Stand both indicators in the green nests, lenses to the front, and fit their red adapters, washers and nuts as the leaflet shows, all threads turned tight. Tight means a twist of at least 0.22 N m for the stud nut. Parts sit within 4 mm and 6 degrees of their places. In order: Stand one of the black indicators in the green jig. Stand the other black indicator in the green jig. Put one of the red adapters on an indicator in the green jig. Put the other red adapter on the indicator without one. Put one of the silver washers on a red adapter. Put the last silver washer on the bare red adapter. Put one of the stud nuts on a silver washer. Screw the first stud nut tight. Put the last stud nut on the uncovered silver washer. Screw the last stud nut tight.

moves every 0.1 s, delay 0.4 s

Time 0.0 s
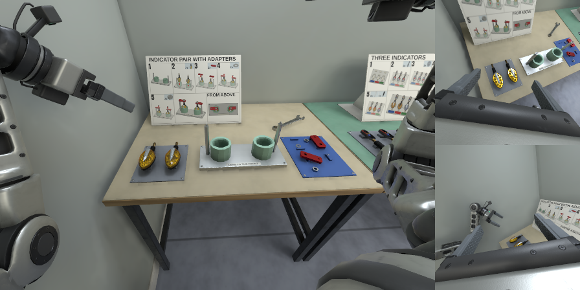C539 R534494333406507535535505594110e594562308 L441543341533573560587500452110e431563271 E473539

hold
B500500498
B500500493
B500500485
B500500477
R501500500 L501500500 B500500470
B500500463
B500500456
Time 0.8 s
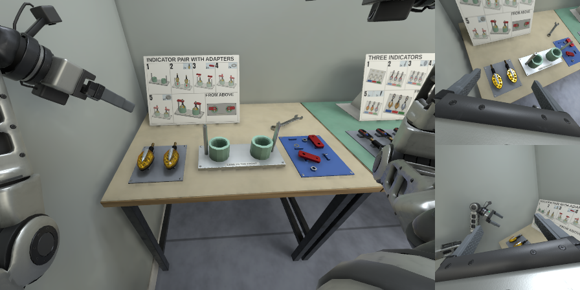C539 R534494333406507535535505594110e594562308 L441543341533573560587500452110e431563270 E473539

L501500501 B500500450
B500500445
R501500500 B500500439
B500500434
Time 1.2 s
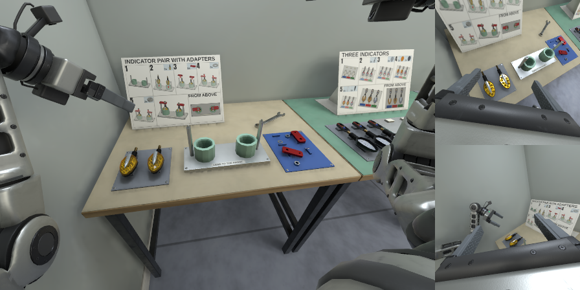C539 R534494333406507535535505594110e592562309 L441543341533573560587500452110e430563269 E473539

B500500430
B500500427
B500500424
L501500500 B500500421
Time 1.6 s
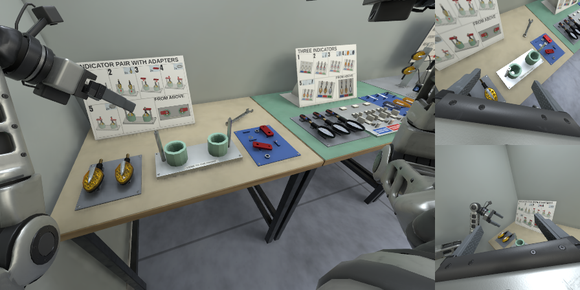C539 R534494333406507535535505594110e592562310 L442543341533573560587500451110e430563269 E473539

B500500419
R500500499 B500500418
B500500418
B500500419
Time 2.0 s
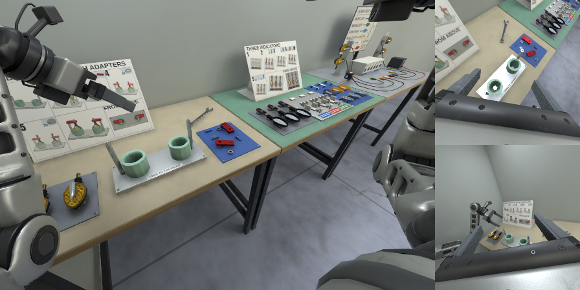C539 R534494333406507535535505594110e594562308 L442543341533573560587500452110e431563271 E473539

B500500420
B500500421
B500500423
B500500427
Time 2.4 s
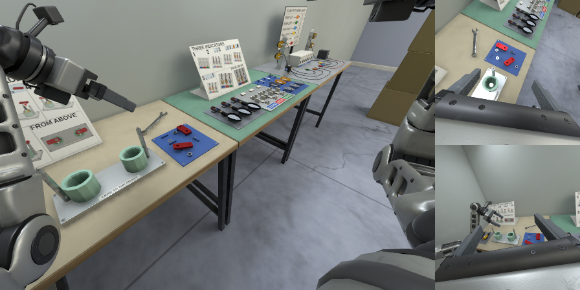C539 R534494333406507535535505594110e591562311 L442543342533573559587500451110e430563269 E473539

B500500431
B500500435
B500500440
L499500499 B500500445
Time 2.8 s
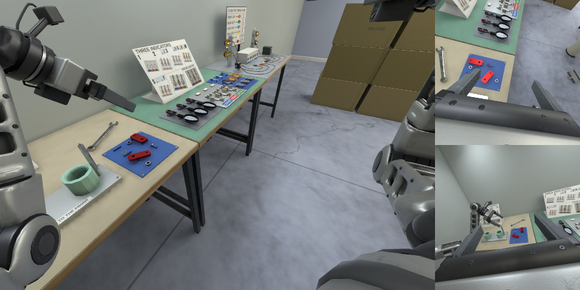C539 R534494333406507535535505594110e591562310 L442543342533573559587500452110e430563269 E473539

B500500451
B500500458
R499500501 B500500465
B500500471
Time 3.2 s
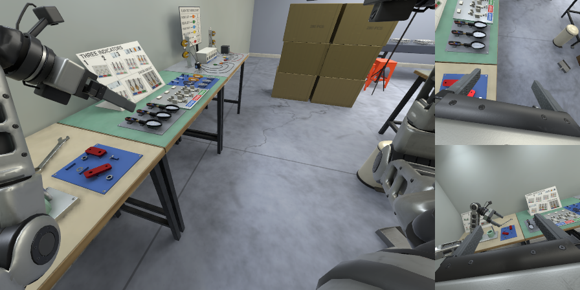C539 R534494333406507535535505594110e592562310 L442543342533573560587500452110e430563269 E473539

L499500500 B500500478
B500500486
R499500500 B500500493
B501500502
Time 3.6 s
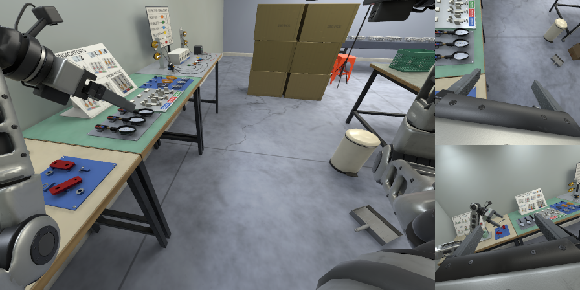C539 R534494333406507535535505594110e593562309 L442543341533573560587500452110e431563270 E473539

B503500512
R499500500 L499500500 B505500523
B507500533
R499500500 L499500499 B510500543
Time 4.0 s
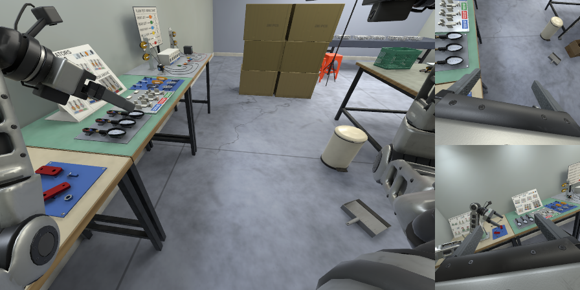C539 R534494333406507535535505594110e594562308 L441543341533573560587500452110e431563271 E473539

L499500499 B512501552
R498500501 B513501560
L499500500 B515501566
L499500500 B516501571
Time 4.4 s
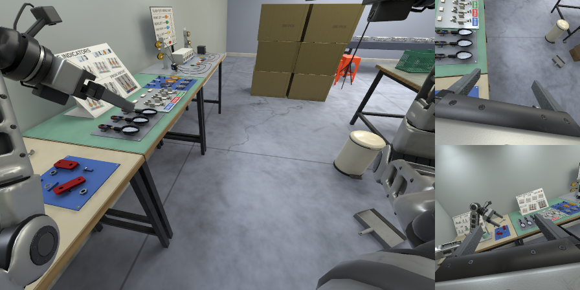C539 R534494333406507535535505594110e594562308 L441543341533573560587500452110e431563271 E473539

B517501575
B517501577
B517501578
B517502577
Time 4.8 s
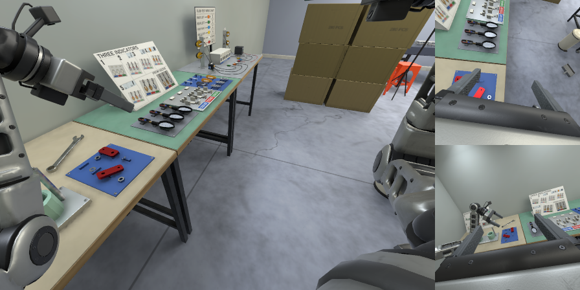C539 R533494333406507535535505594110e597562305 L441542341533573560587500452110e433563272 E473539

B517502575
B516501571
B514500565
B512501558
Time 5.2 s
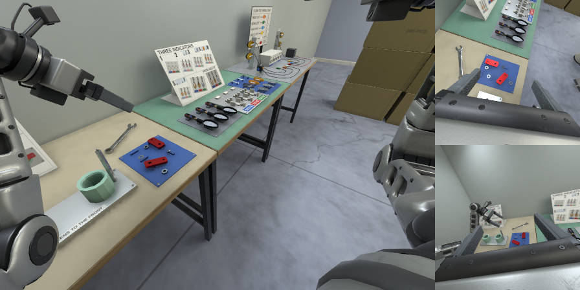C539 R533494333406507535535505594110e594562308 L441543341533573560587500452110e431563271 E473539

B511501550
B510500542
L501500500 B507500532
R502500500 L502500500 B505500521
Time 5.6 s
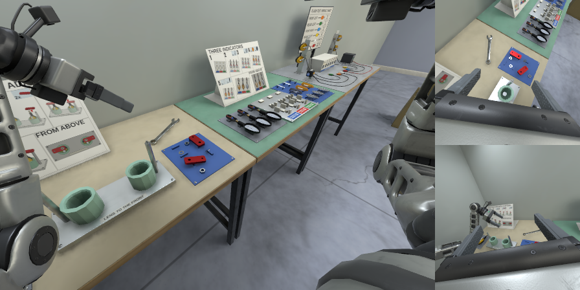C539 R533494333406507535535505594110e596562305 L441543341533573560587500451110e432563272 E473539

B502500511
L501500501
R501500499
R501500499 L501499500
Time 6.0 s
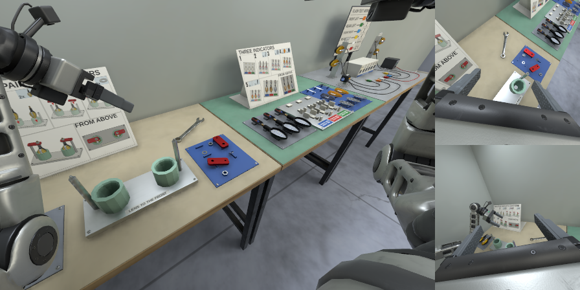C539 R533494333406507535535505594110e595562307 L441543341533573560587500451110e432563271 E473539

hold
L500500500
hold
hold
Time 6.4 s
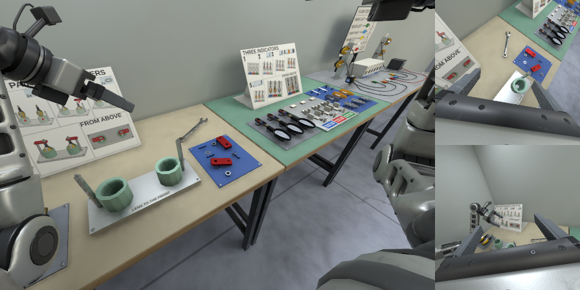C539 R534494333406507535535505594110e594562308 L441543341533573560587500451110e431563271 E473539

L500500500 E503500
E521503
E551507
E583512
E603515
E605515
E587512
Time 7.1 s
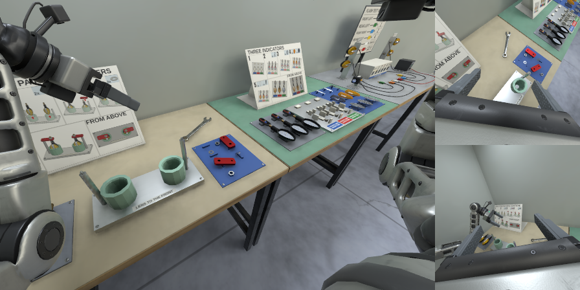C539 R538494331408507539539505592110e598562304 L447542344536573558585500448110e433563274 E476539

E555508
hold
hold
hold
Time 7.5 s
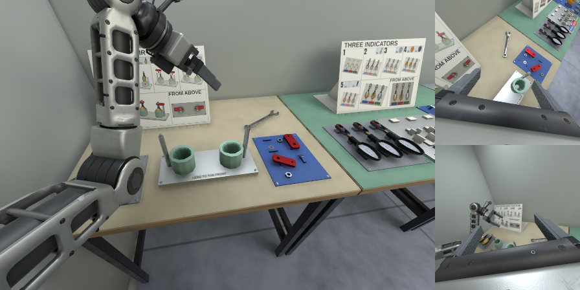C542 R573493311428507570570505571110e618560264 L492541356554573541560500420110e454562296 E497542

hold
hold
hold
L503495509508508500486
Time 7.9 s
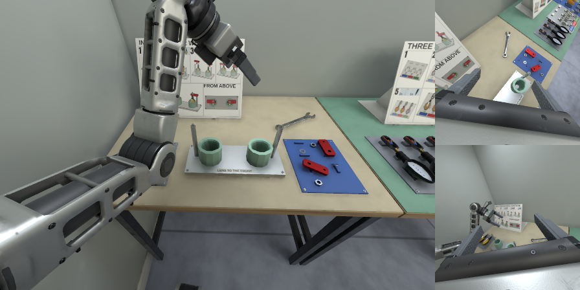C544 R588492297443507582582505557110e623560242 L517541356561573530544500410110e468561304 E508544

L506490520517517500472
L508486528526525501500
L508483531533529502486
L507483531537531504500
L504486530539531505486
L501490528540530506500
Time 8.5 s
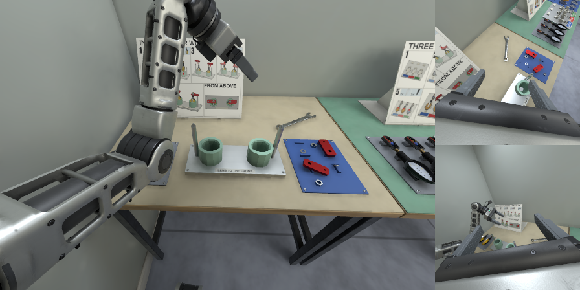C544 R588492296443507582582505557110e623560241 L518539360565570531532511406081e466560305 E508544

L499493524540529507485
L497497520540528509500
L495501517540527510500
L493507513539528511500
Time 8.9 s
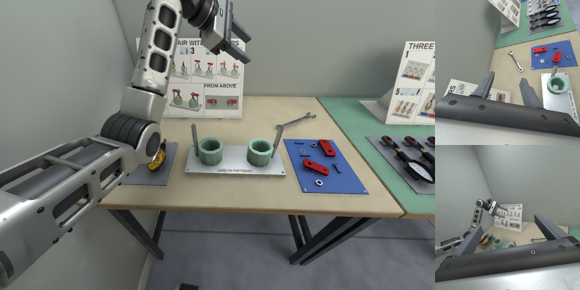C544 R588492296443507582582505557110e623560241 L521532374576557532488560421053e460552310 E508544

L490512510538529513500
L488517506537530514500
L485522501535531515500
L481528495533533517500
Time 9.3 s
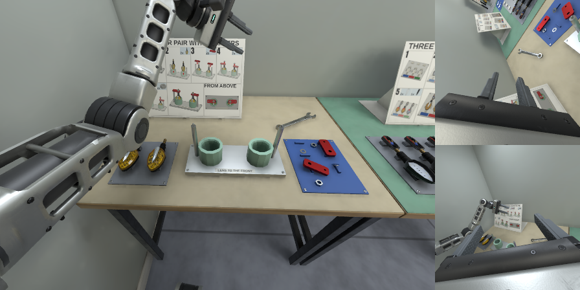C544 R588492296443507582582505557110e623560241 L520531383582549529455587481038e456546312 E508544

L478532491529534517500
L476531489523532516500
L476529487519529514500
L475527486514527513500
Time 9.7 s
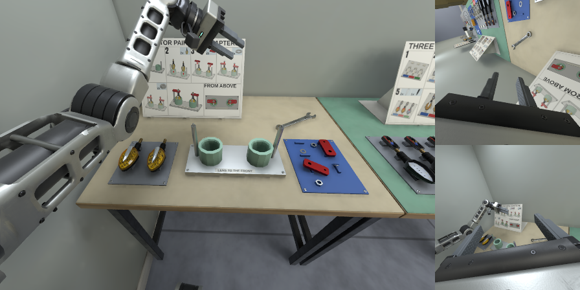C544 R588492296443507582582505557110e623560241 L515538386583553518446568550038e453541313 E508544

L475526486511526513500
L474523485509525512500
L472522485507524511500
L471521485505524510500
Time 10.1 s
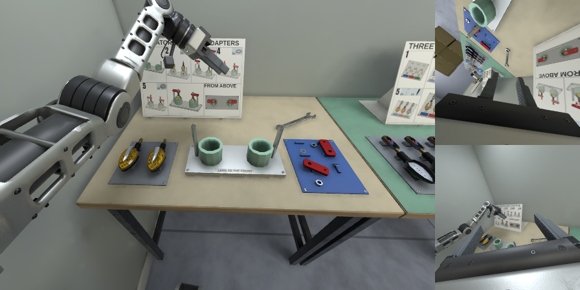C544 R588492296443507582582505557110e623560241 L504551381574568502469530590038e449539314 E508544

L471519485504524510500
L469517485504524510500
L468517486503524509500
L468515486501524508500e487495500
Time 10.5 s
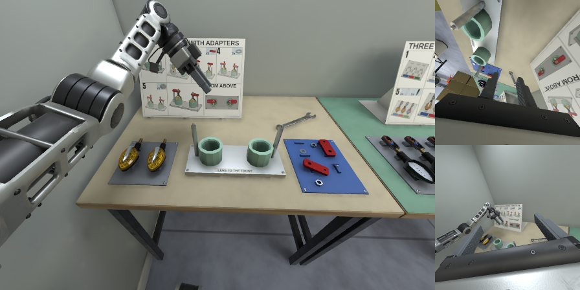C544 R588492296443507582582505557110e623560241 L493562374558580487502514599038e447539314 E508544

L467513486500524508500e482488501
L466512487499524507500e483485500
L465511488499525506500e485487500
L464510489498526506500e488488499
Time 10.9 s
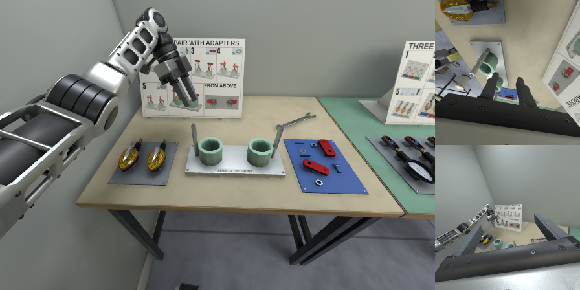C544 R588492296443507582582505557110e623560241 L479570368539588474537511592038e444539314 E508544

L464509489496526505500e491488499
Re500501500 L464509489495527504500e493489499
L464508490495528503500e492490498
L464507491494529501500e492493499
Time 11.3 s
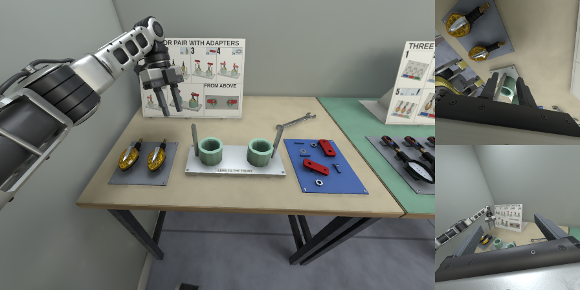C544 R588492296443507582582505557110e623560241 L464576362517591463567517573038e436534313 E508544

L465507491492529500500e493495498
L470507493492525499500e494499498
L477505495494519499500e493500498
L488503497497511499500
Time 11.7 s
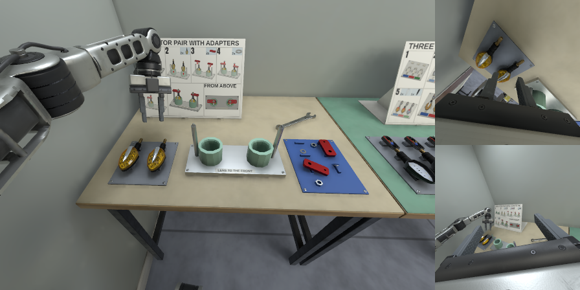C544 R588492296443507582582505557110e623560241 L449579357494589455589525538038e432529313 E508544

hold
L500500500
hold
hold
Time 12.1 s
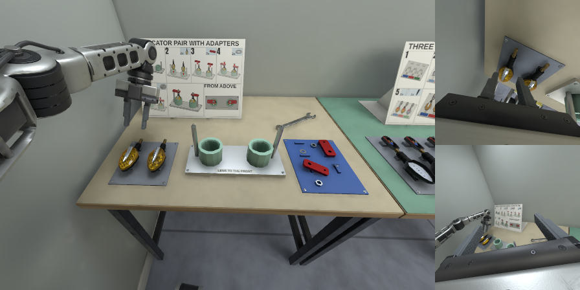C544 R588493296443507582582505557110e623560241 L435582354477584451597526500038e429528312 E508544

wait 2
L499509498
L499518496
L498526495
L498530494
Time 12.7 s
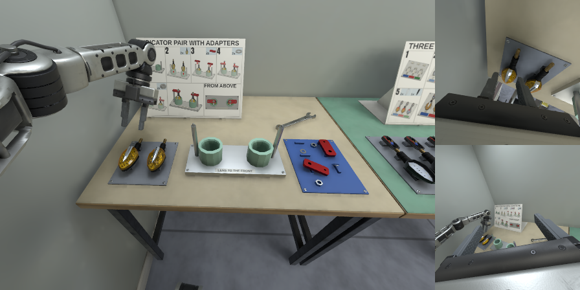C544 R588492296443507582582505557110e623560241 L434582354476584451597526497038e428528312 E508544

L498527494
L498521496
L499516498501500500500
L500511498
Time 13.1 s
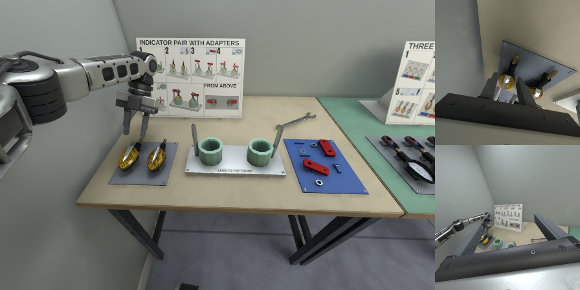C544 R588492296443507582582505557110e623560241 L434591352476584451597526497038e426531311 E508544

L500506499
hold
hold
L500499500500500500461
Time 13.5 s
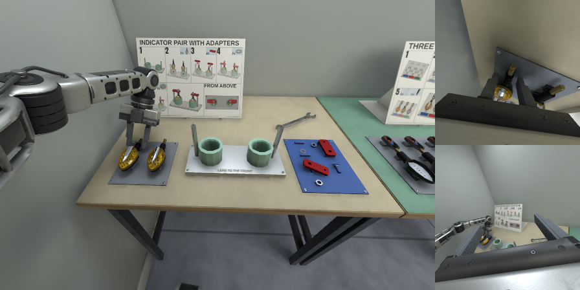C544 R588492296443507582582505557110e623560241 L433600350476584451597526497038e425536311 E508544

hold
hold
hold
hold
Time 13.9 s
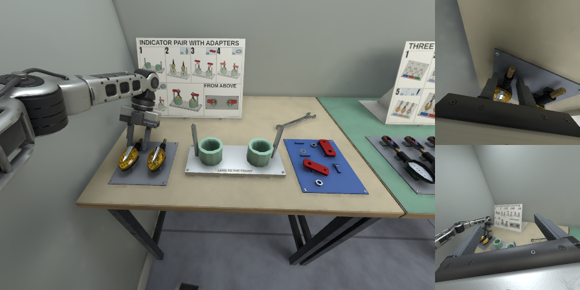C544 R588492296443507582582505557110e623560241 L433601350476584451597526497038e424537311 E508544

hold
L498488500
L499475500e496484500
L505465500501501500500e495479499
L514460500503502500500e496477499
L528460501506503500500e500475498
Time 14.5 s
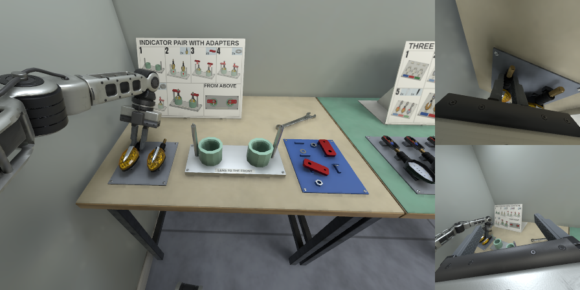C544 R588492296443507582582505557110e623560241 L434601350477584452597525497016e424536311 E508544

L540463502509504499500e507473500
L548466502511505499500e513472501
L551468501512505499500e517474501
L553469501513505498500e519478501
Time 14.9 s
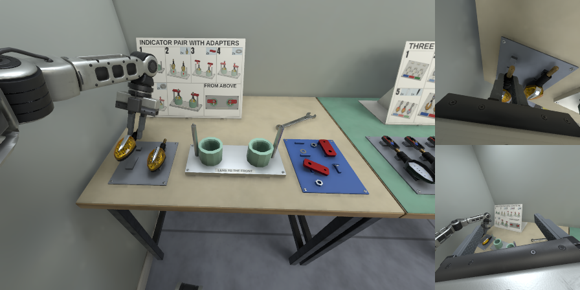C544 R588492296443507582582505557110e623560241 L436587350476585454597526497016e422528310 E508544

L554470501514504498500e521480500
L556473500517503497500e521480499
L558478499521502496500e518481497
L559482497525501496500e518482496
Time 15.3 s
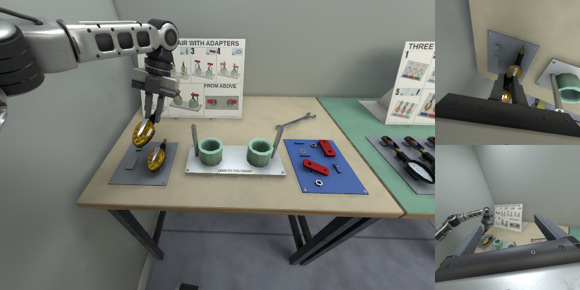C544 R588493296443507582582505557110e623560241 L453573351474591468596526494016e427516310 E508544

L559486495528499495500e520482496
L556491494530497495500
L553495493531496495500
L550499492531496495500
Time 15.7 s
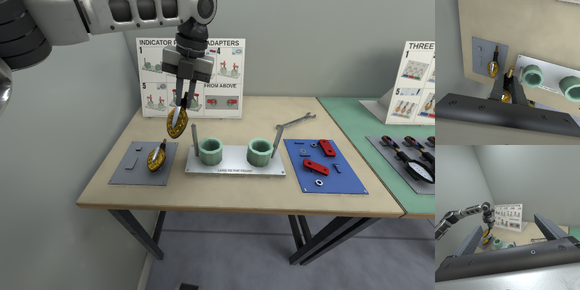C544 R588493296443507582582505557110e623560241 L478561351476597493597524495016e436507310 E508544

L548499491532495496500
L546499490532494497500
L544499490530495497500
L534499492524496498500
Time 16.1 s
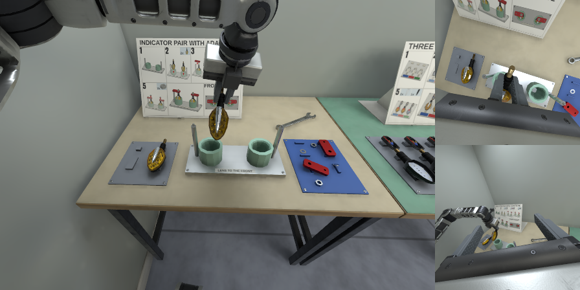C544 R588492296443507582582505557110e623560241 L506556349482590540598516508016e446500308 E508544

L523499494517497499500
L511499497509499499500
hold
hold
